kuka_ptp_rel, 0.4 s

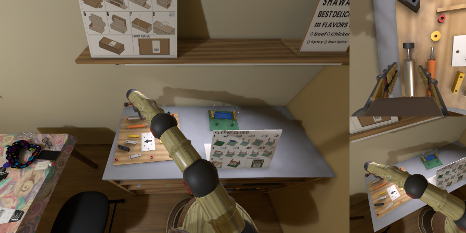R joints -47 65 11 38 -7 55 123, 652 630 86, 21 7 -98, -93 -31 -22, 62. Torso joints 268. Base. Camera 53 216 931, 60 13 -79, 22 -98 0

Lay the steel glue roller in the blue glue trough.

PTP_REL {A1 -0.11, A2 0.23, A3 -0.07, A4 -0.17, A5 0.10, A6 0.02, A7 0.10}
SET_base({forward -8.8, left 35.1, turn_left 0.10})
